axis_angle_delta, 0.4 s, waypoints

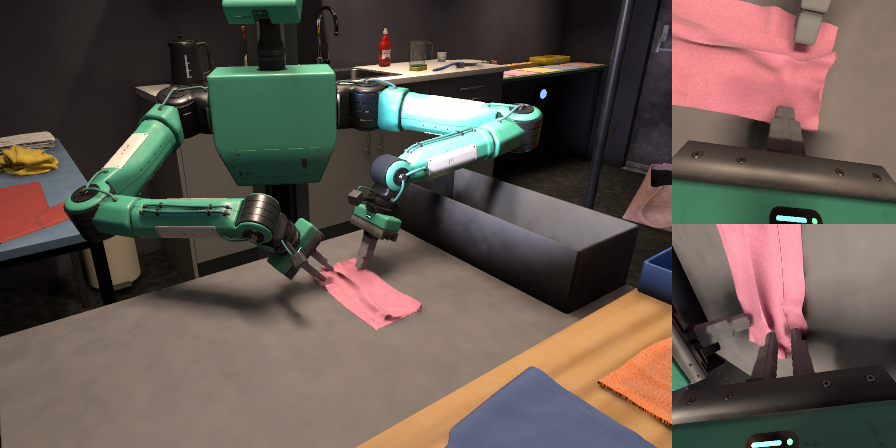R 510 92 25, -32 58 -75, 35 -66 -67, 16. L 470 180 16, 18 -33 -93, -89 -46 -1, 0. Base. Camera 1437 32 534, -91 9 -40, 10 99 -2

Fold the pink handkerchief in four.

right position: 0.9 -1.7 0.7; rotation: -0.92 -0.39 -0.03 3.4
left position: 0.0 0.0 -0.1; rotation: 0.31 0.83 0.46 0.1
base: 0.0 0.0 0.0
